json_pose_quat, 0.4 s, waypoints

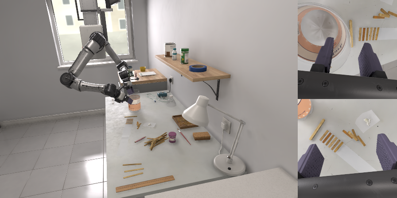R 204 -459 229, 64 31 -70, 53 -84 12, 94. L 270 -222 207, 28 -31 -91, -37 -91 20, 46. Base. Camera 99 -1850 791, 18 91 -37, 98 -21 -4
{"right": {"position": [0.204, -0.459, 0.229], "rotation": [0.054, -0.879, -0.281, -0.382], "gripper": 0.094}, "left": {"position": [0.270, -0.222, 0.207], "rotation": [0.133, 0.962, -0.171, 0.167], "gripper": 0.046}, "base": [0.000, 0.000, 0.000]}

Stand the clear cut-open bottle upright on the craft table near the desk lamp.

{"left": {"position": [0.276, -0.228, 0.189], "rotation": [0.133, 0.962, -0.172, 0.168]}}
